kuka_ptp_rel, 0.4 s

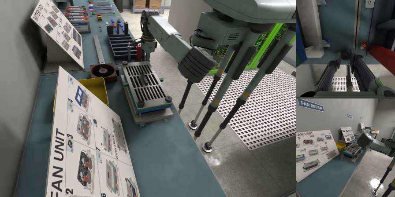R joints -54 107 67 138 61 92 -88, 493 -102 28, 0 0 -100, 0 -100 0, 23. Torso joints 567. Base. Camera 769 623 513, -29 -65 -70, -94 31 9

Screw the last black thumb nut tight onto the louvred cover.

PTP_REL {A1 -3.46, A2 5.70, A3 -7.15, A4 -5.54, A5 -8.35, A6 2.68, A7 -21.59}
GRIP(14.6)
SET_torso({t1 -1.1})
